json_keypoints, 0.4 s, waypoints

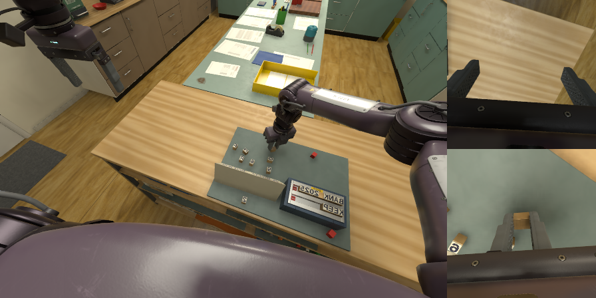R 578 -122 49, 1 0 -100, 41 -91 0, 21. L 433 399 396, 0 0 -100, 0 100 0, 110. Base. Camera 127 16 658, 54 10 -83, 19 -98 0
{"right": {"points": [577.6, -121.9, 168.8, 570.0, -103.0, 48.8, 586.6, -140.2, 48.8]}, "left": {"points": [433.5, 399.4, 516.2, 433.2, 464.0, 396.0, 433.1, 334.0, 396.4]}, "base": [0.0, 0.0, 0.000]}

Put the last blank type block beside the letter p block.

{"right": {"points": [468.4, -189.3, 227.7, 456.8, -179.0, 107.7, 481.0, -199.5, 107.7]}, "left": {"points": [432.4, 398.4, 516.8, 432.4, 463.2, 396.7, 432.3, 333.2, 396.9]}, "base": [0.0, -0.1, 0.000]}
